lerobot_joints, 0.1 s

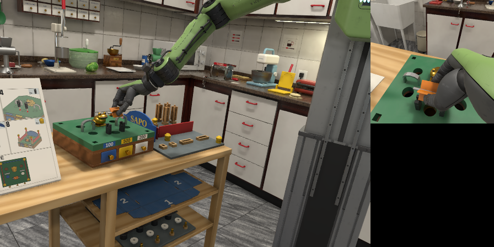R joints -43 67 81 -40 160, 271 -678 957, 50 -13 -85, -21 -98 2, 3, tips 16 34 124, 16 58 125, 6 45 62, -11 43 55. Torso joints 898. Base. Camera 993 12 1225, -83 -48 -28, -52 84 12
{"j1.pos": -43.3, "j2.pos": 66.8, "j3.pos": 81.3, "j4.pos": -39.9, "j5.pos": 160.2, "grip.pos": 3, "thumb_x.pos": 15.9, "thumb_y.pos": 34.0, "thumb_z.pos": 123.8, "index_x.pos": 16.1, "index_y.pos": 58.0, "index_z.pos": 125.0, "middle_x.pos": 6.3, "middle_y.pos": 45.2, "middle_z.pos": 62.5, "ring_x.pos": -10.7, "ring_y.pos": 43.0, "ring_z.pos": 55.3, "t1.pos": 897.8, "forward.pos": 0.0, "left.pos": 0.0, "turn_left.pos": 0.0}

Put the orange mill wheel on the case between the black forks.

{"j1.pos": -44.5, "j2.pos": 67.9, "j3.pos": 82.1, "j4.pos": -40.2, "j5.pos": 161.8, "grip.pos": 0, "thumb_x.pos": 17.2, "thumb_y.pos": 43.9, "thumb_z.pos": 120.8, "index_x.pos": 17.5, "index_y.pos": 48.5, "index_z.pos": 122.0, "middle_x.pos": 6.3, "middle_y.pos": 45.2, "middle_z.pos": 62.3, "ring_x.pos": -10.8, "ring_y.pos": 43.0, "ring_z.pos": 55.2, "t1.pos": 888.9, "forward.pos": 0.0, "left.pos": 0.0, "turn_left.pos": 0.0}
